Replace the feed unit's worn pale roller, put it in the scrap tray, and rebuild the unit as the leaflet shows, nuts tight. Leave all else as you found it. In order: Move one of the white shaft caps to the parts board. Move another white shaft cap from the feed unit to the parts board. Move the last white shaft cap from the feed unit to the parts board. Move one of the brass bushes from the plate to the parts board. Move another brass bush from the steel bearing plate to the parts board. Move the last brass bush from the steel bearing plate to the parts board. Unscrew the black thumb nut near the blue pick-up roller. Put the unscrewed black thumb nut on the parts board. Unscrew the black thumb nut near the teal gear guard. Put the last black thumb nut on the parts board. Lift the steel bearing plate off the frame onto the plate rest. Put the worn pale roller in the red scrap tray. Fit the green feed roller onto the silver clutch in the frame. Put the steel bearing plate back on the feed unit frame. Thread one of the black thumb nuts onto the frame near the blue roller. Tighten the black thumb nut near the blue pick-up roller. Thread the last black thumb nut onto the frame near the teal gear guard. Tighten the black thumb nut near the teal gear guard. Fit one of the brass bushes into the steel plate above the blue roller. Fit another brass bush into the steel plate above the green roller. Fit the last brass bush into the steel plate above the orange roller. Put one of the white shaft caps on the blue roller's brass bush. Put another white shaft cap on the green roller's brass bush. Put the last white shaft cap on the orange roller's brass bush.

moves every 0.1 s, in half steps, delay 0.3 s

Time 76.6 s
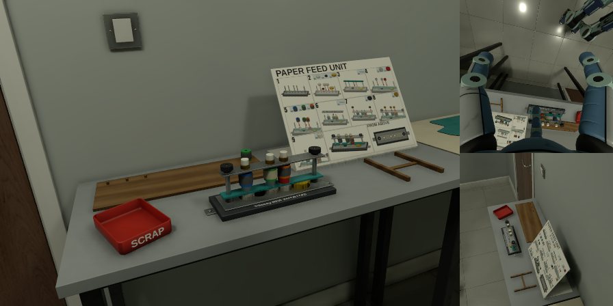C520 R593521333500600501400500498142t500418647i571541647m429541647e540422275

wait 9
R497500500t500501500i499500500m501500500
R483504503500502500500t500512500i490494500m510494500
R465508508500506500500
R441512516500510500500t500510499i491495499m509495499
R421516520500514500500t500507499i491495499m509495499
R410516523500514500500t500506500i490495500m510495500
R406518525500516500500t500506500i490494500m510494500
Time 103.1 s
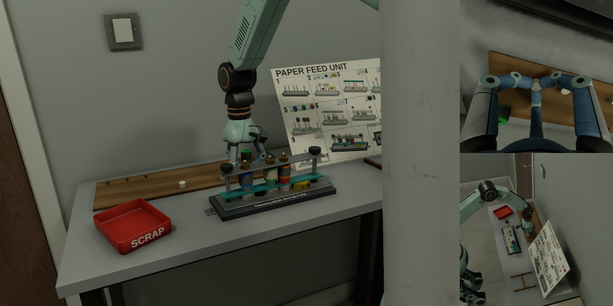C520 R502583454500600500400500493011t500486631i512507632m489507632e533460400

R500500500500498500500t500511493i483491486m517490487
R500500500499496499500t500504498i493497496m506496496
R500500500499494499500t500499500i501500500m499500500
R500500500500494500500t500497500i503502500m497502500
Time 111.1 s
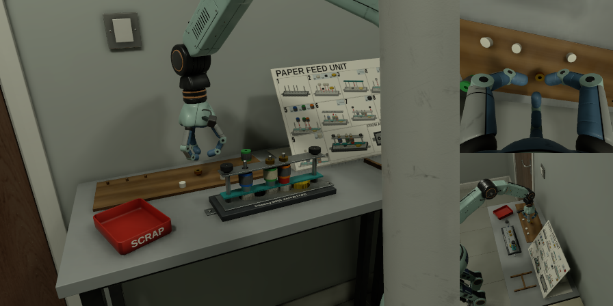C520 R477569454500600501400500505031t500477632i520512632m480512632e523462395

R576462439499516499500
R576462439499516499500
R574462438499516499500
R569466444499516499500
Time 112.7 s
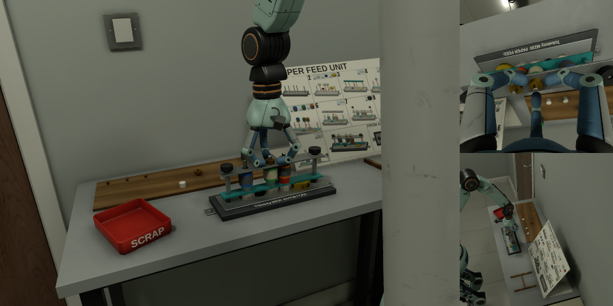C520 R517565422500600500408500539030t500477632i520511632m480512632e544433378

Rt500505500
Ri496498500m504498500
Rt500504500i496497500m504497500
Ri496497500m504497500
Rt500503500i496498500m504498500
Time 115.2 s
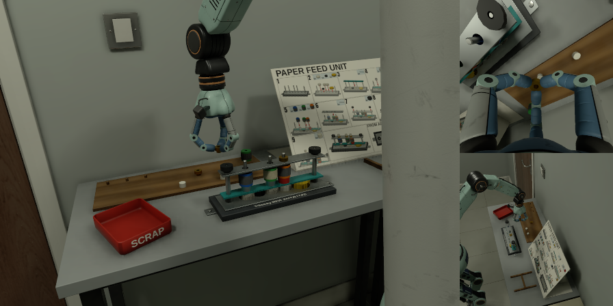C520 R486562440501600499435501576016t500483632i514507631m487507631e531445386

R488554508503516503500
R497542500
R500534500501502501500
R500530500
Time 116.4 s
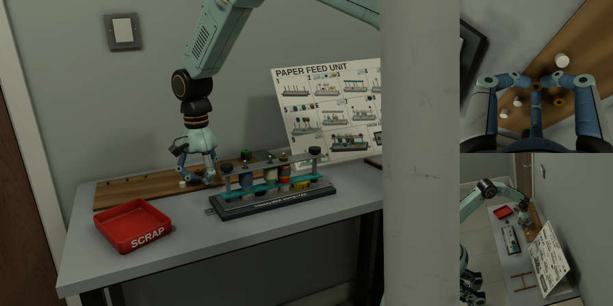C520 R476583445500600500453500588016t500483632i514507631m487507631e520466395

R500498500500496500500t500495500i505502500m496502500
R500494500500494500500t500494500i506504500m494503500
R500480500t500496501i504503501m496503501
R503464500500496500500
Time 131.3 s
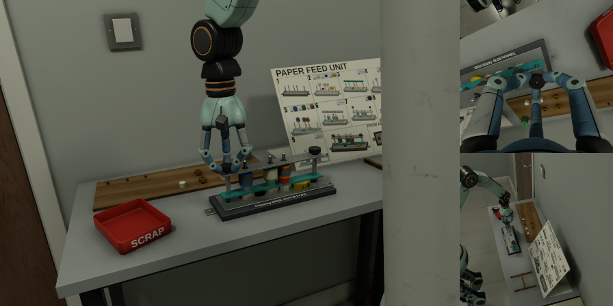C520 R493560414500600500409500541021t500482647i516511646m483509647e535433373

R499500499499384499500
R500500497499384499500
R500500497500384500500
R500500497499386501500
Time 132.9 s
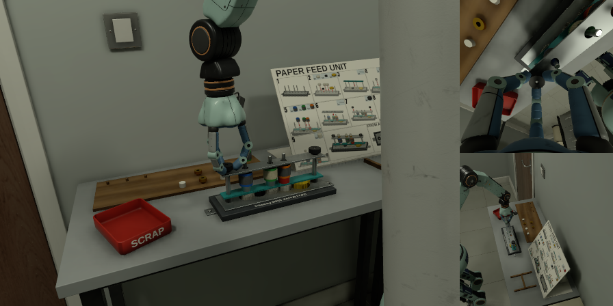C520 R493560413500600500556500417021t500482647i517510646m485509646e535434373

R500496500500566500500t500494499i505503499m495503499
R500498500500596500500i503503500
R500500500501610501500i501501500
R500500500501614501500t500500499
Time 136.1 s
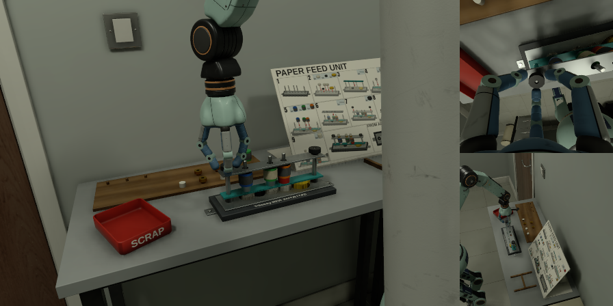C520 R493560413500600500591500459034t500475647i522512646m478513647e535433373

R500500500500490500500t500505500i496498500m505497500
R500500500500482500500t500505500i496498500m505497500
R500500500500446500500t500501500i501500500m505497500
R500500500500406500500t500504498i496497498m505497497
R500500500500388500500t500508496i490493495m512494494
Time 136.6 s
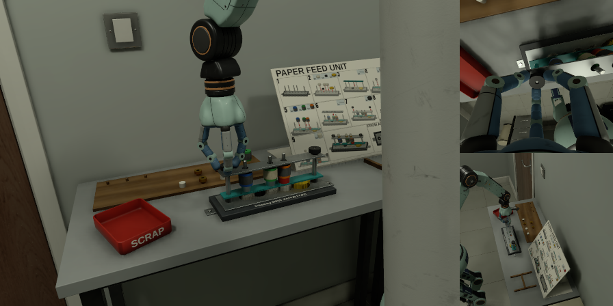C520 R493560413500600500593500463026t500479647i519511647m482510647e535433373

R500500500500386500500t500513494i483489491m517492490
R500500500500384500500t500513494m518492490
R499500501500386500500
R499498501500386500500i485488491
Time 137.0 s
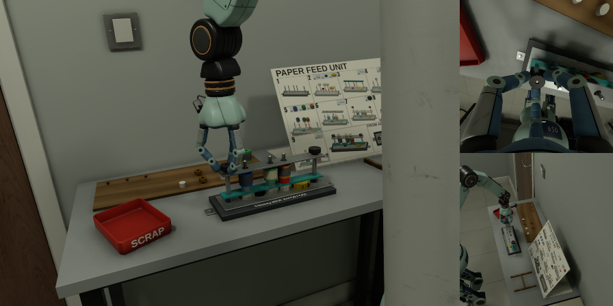C520 R493560413500600500598500522023t500481647i518511647m483508647e535433373

R499498501499384499500
R499500501499384499500m518493490
R497500500499386501500
R497498500499386501500
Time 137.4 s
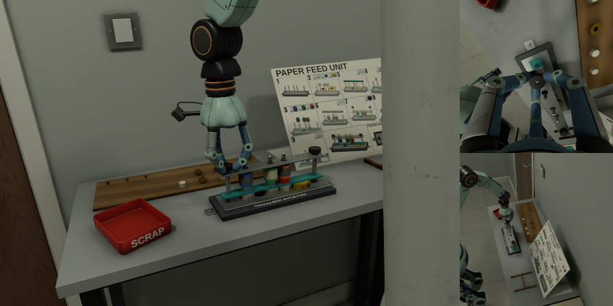C520 R493560413500600500547500588022t500482646i517511646m484508647e535433373

R497498500500386500500
R497500500500386500500
R497498500500386500500
R497498497500386500500
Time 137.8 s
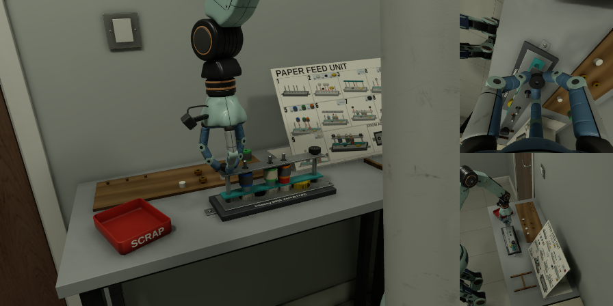C520 R493560413500600500462500593022t500482646i517511646m484509647e535433373

R497498497499384499500
R497498497499386499500
R497498497500386500500
R500498497500384500500
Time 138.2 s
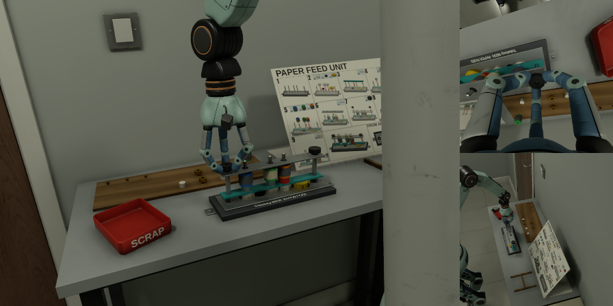C520 R493560414500600500405500531022t500481646i517510646m484509646e535433373

R500498497499384499500i485491492m517493491
R500498497499384499500
R500498497499386501500
R500498497499386501500
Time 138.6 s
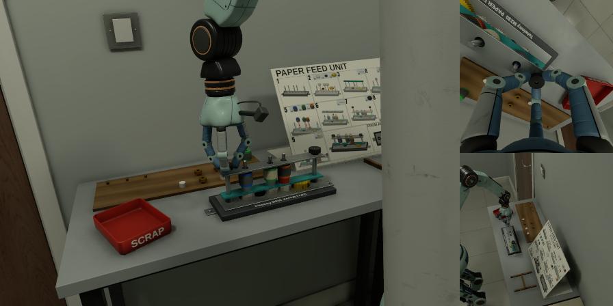C520 R493560414500600500415500448022t500481646i517509646m484509646e535433373

R500498497500386500500
R500498497500384500500
R501498499500392500500
R501498499500434500500
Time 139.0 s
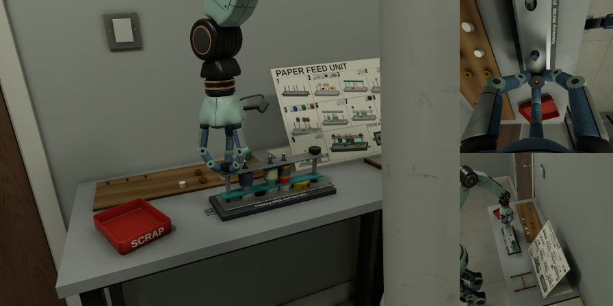C520 R493560414500600500485500401022t500481646i518509646m484509646e535433373

R501498499500478500500
hold
hold
R500498500500502500500t500510496i488494494m512494494
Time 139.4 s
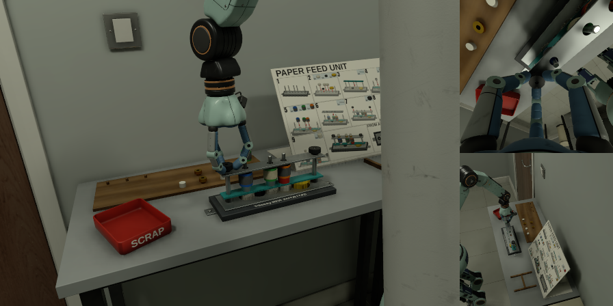C520 R493560413500600500554500416022t500481646i518509646m485509646e535433373

R500498500500508500500t500503498i496498498m504498498
R500496500500518500500t500499500i501500500m499500500
R501496499500530500500t500497500i502501500m497501500
R500496500500564500500t500496500i503502500m496502500
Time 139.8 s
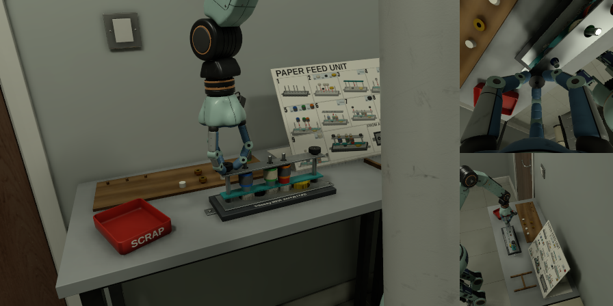C520 R493560413500600500553500415023t500481646i519509646m485509646e535433373

R500498500500596500500
R500500500500610500500t500498500i501501500m497502500
R500502500500614500500i500501500
R500500500500614500500t500499500m498501500
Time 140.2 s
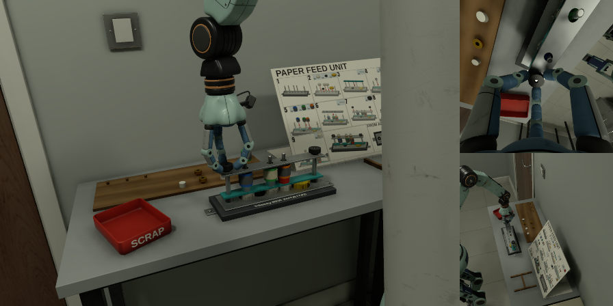C520 R493559413500600500520500402029t500477646i521510646m481511646e535433373

R500500500500614500500i500501500
R500500500500614500500
R500500500500614500500
R500500500500612500500
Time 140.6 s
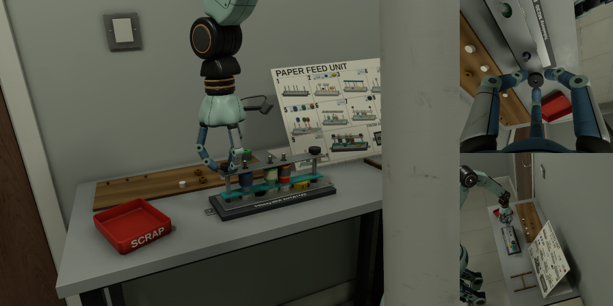C520 R493559413500600500439500421033t500476646i521512646m479512646e535433373

R500500500500614500500
R500500500500614500500
R500500500500614500500
R500500500500614500500
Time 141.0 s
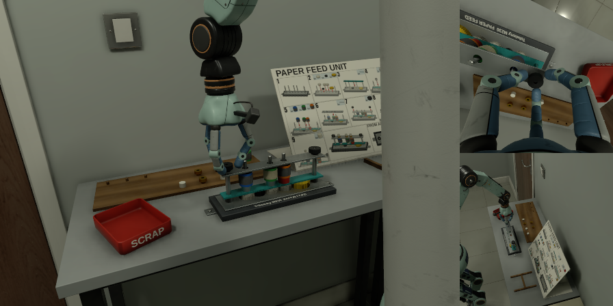C520 R493559413500600500400500494034t500475646i522512646m478513647e535433373

R500500500500614500500
R500500500500612500500
R500500500500614500500
R500500500500614500500
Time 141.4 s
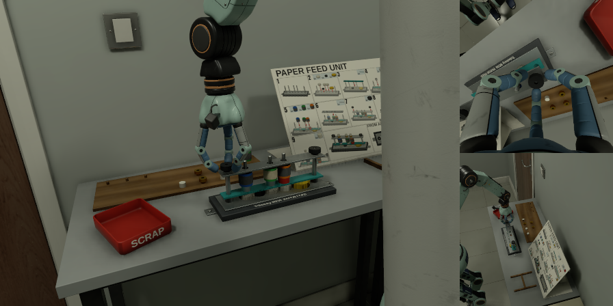C520 R493559413500600500431500572034t500475646i522512646m478513647e535433373

R500500500501612499500
R500500500503614500500
R500500500501614501500
R500500500500612500500
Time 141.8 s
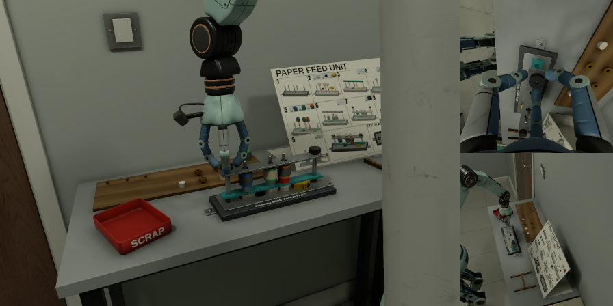C520 R493559413500600499509501600034t500475646i522512646m478513647e535433373

R500500500500614500500
R500500500500612500500
R500500500500614500500
R500502500501614499500
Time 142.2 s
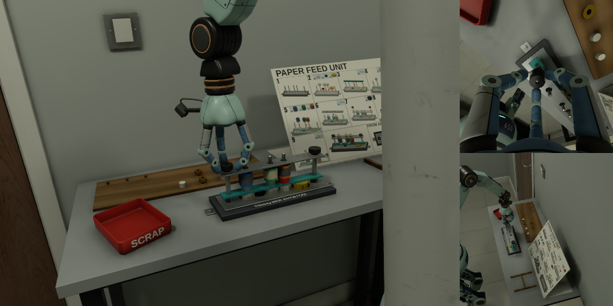C520 R493559413500600500581500558034t500475646i522512646m478513647e535433373

R500504500501606499500
R500502500501566501500
R500500500501524501500
hold
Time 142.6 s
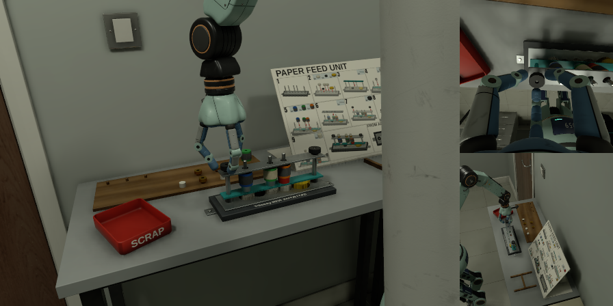C520 R493560413500600500597499477034t500475646i522512646m478513647e535433373

hold
R500500500499496499500t500505500i496498500m504498500
R500502500499494499500
R500502500500492500500t500505500i496498500m504497500
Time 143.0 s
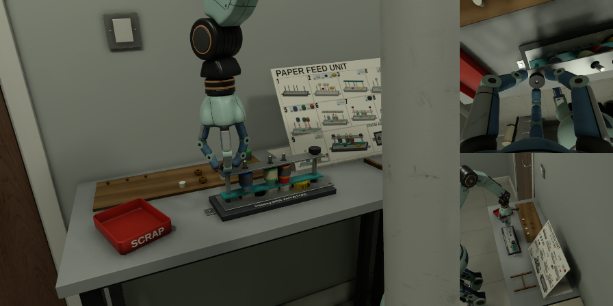C520 R493560413500600500591500458034t500475646i522512646m478513647e535433373

R500500500500482500500t500505500i500501500m504497500
R501500499500444500500t500499500m504497500
R500500500500406500500t500501499i499499499m501500499
R500500500500390500500t500506497i492494496m507498496
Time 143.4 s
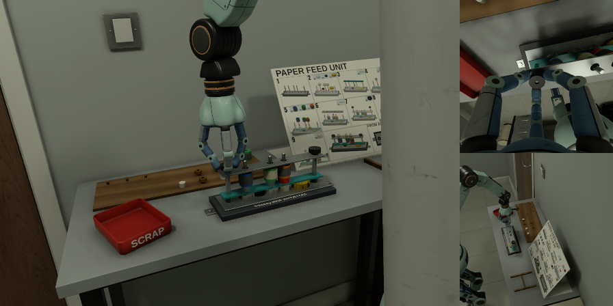C520 R493560413500600500593500464026t500480647i519511647m482510647e535433373

R500500500500386500500t500512495i486491493m513494493
R500500500500384500500t500514494i483489491m517491491
R500498500499384499500
R501498501497384500500t500512495
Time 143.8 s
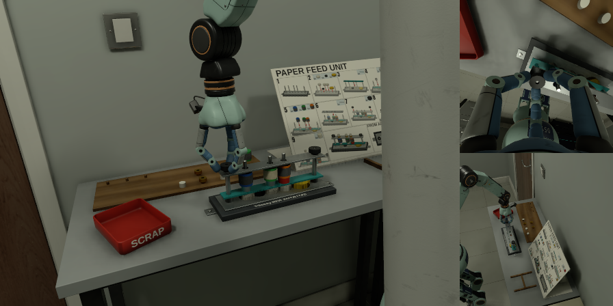C520 R493560413500600500595500531023t500481646i518511646m483509646e535433373

R499500501499384501500
R499498501500386500500i485489492m516493492
R499498501500384500500
R497500500500386500500
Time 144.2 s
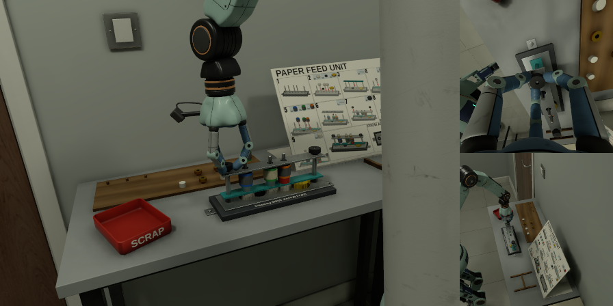C520 R493560413500600500537500593022t500482646i517512646m483508646e535433373

R499498499500384500500
R499498499499384499500
R497500500499384499500i487489492m518494491
R499500499500386500500
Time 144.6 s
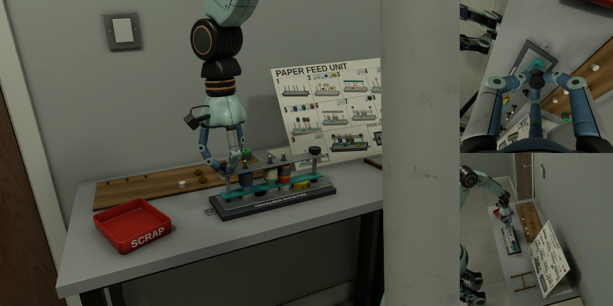C520 R493560413500600500453500588022t500482646i516511646m483508646e535433373

R499498499499384501500
R499498499499386499500
R497500497500384500500
R498500496500384500500
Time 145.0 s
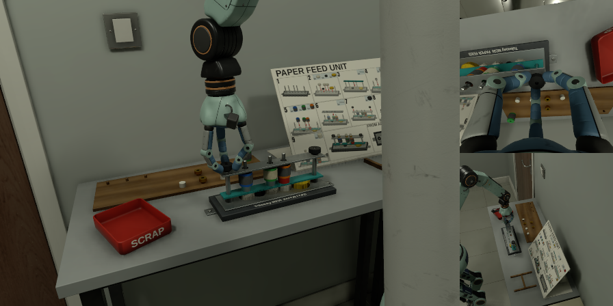C520 R493560414500600500402500521022t500482646i517510646m483508646e535433373

R500498497499386499500
R500498497499384499500t500513494i485492493m516493492
R500500497500384500500
R500498497500384500500
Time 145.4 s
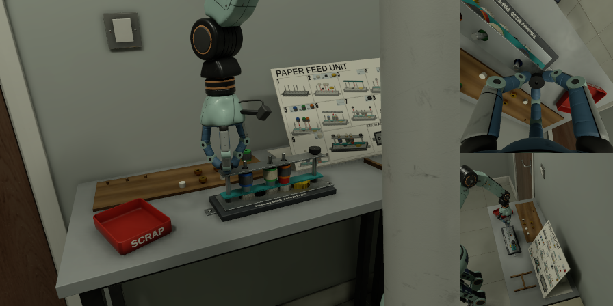C520 R493560414500600500428500430022t500481647i517510646m484508646e535433373

R500498497499384499500
R500500497499384499500
R500500497499394499500
R503498497500434500500
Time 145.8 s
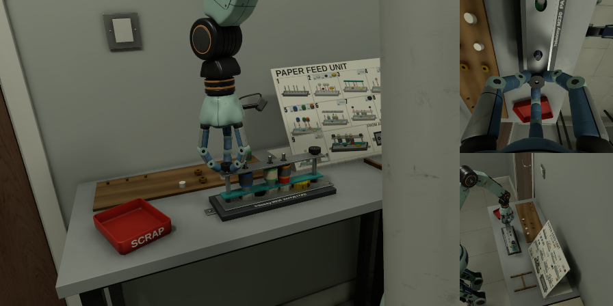C520 R493560414500600500497500400022t500481647i517511646m484508646e535433373

R501498499499476501500
R501500499
hold
Rt500510495i488492494m512495494
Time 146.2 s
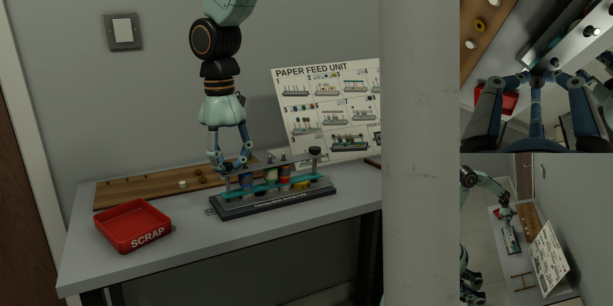C520 R493560414500600500556500417022t500481646i517511646m484508646e535433373

R501498499500504500500t500504498i496497498m504498498
R501498499500508500500t500499500i501501500m499501500
R501498499500518500500t500497500i503502500m497502500
R501498499500532500500t500496500i504503500m496502500
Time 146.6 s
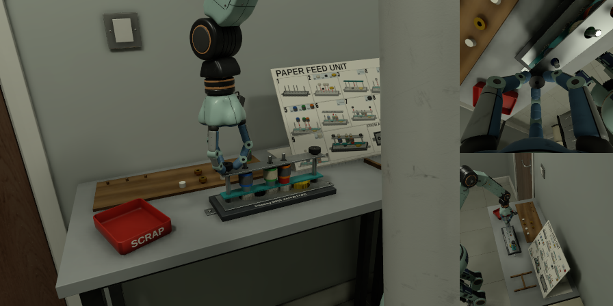C520 R493560414500600500556500417022t500481646i517511646m484508646e535433373

R500498500500564500500i503502500
R499500501500596500500i501501500m498501500
R500500500500610500500t500499500m499501500
R500500500501614499500t500499500m499502500
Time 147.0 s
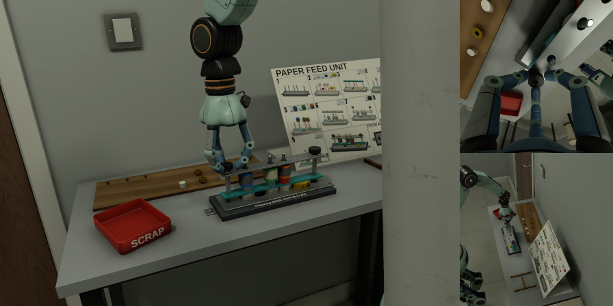C520 R493559413500600500538500408030t500477647i521513646m480510646e535433373

R500500500501614499500i500499500
R499500499500614500500
R500500500500614500500
R500500500500614500500
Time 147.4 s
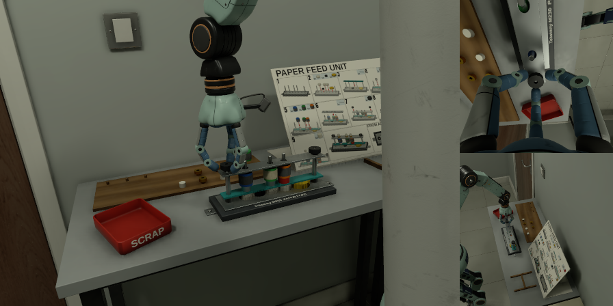C520 R493559413500600500458500409033t500476647i521513646m479511646e535433373

R500500500501612501500
R500500500501614501500
R500500500500614500500
R500500500500614500500
